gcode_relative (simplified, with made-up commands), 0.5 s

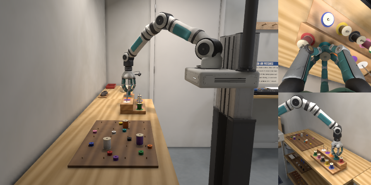R 523 -448 121, 0 0 -100, 44 90 0, 26, tips 0 -18 146, 19 -6 147, 14 19 146, -13 18 146, -19 -6 147. Base. Camera 455 1190 396, -1 -98 -18, -100 1 1

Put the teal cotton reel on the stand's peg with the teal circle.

G91 G1 X0.1 Y-0.1 Z-8.1 A0.0 B0.0 C0.0 S24.5
M100 (thumb) 0.0 -10.6 4.8
M100 (index) 17.0 -3.8 8.5
M100 (middle) 10.4 13.9 8.3
M100 (ring) -8.9 13.2 7.3
M100 (little) -16.8 -6.1 8.5
